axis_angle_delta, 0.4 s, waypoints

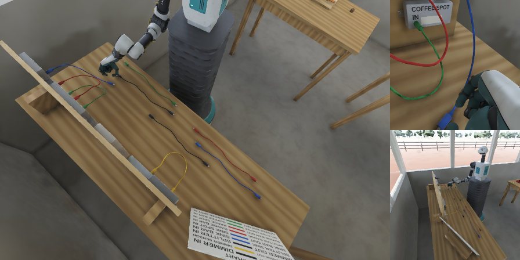R 431 -361 59, 40 18 -90, 40 -92 0, 13, tips 17 27 106, 17 67 108, 7 44 74, -10 41 66, -22 39 59. Base. Camera 892 315 1009, -39 -8 -92, -44 89 11

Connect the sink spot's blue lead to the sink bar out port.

position: 0.2 -1.2 0.0; rotation: 0.00 0.00 1.00 25.0; gripper: 1.4; thumb: 0.0 -0.1 0.1; index: -0.1 0.0 0.0; middle: 0.0 0.0 0.0; ring: 0.0 0.0 0.0; little: 0.1 0.1 0.0
base: 0.0 0.0 0.0
